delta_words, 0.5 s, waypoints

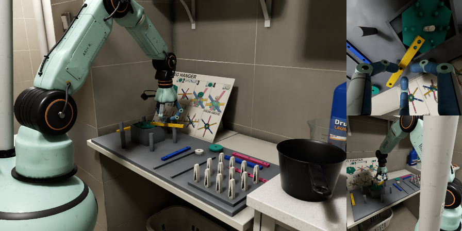R -35 370 1184, 1 100 4, 34 -4 94, 27, tips 0 -22 133, 19 11 132, -18 11 132. Base. Camera 479, -1 28 96, 100 2 0

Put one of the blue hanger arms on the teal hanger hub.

R right 141 up 20 near 116 tipaway 3 cw 12 tipright 1 close 1t500499500i500500500m500500500 B500500500
